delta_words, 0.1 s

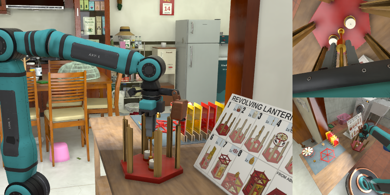R 18 350 1052, -1 100 1, 38 -1 93, 21. Camera 491, 0 21 98, 100 -1 0

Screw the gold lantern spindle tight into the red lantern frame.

R right 1 cw 39 close 21
